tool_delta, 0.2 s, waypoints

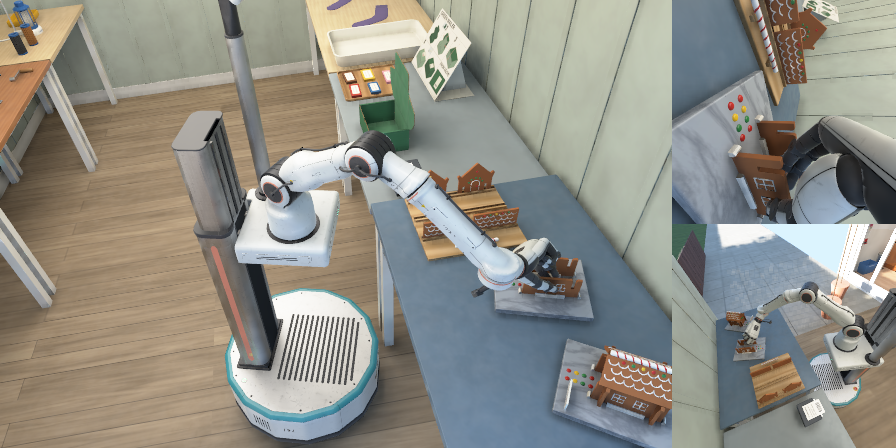R 513 1138 942, 73 68 -10, 16 -3 99, 22, tips 21 45 177, 33 87 179, 9 87 178, -14 59 83, -31 57 75. Base. Camera 1218, -5 68 73, 100 8 0

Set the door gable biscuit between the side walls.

R500500500500500500505t500498499i500503499m500503500r500498507l501499505 B500500500
